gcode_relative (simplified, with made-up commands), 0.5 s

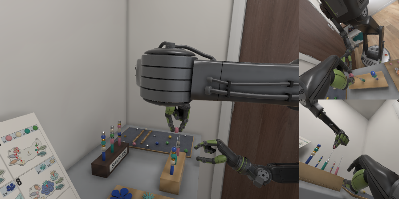R 415 157 59, 69 68 -26, 31 5 95, 15, tips 15 26 125, 15 68 125, 7 43 74, -10 40 66, -22 39 60. L 421 273 179, -1 1 -100, 51 86 0, 3, tips 15 -33 125, 16 -58 126, 6 -44 66, -10 -41 59, -21 -40 54. Base. Camera -19 677 404, 82 -54 -21, -54 -84 3

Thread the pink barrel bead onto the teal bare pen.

T1 G91 G1 X0.0 Y0.0 Z0.0 A0.0 B0.0 C0.0 S14.6
T2 G91 G1 X-1.0 Y-3.0 Z-15.5 A0.0 B0.0 C0.0 S0.0
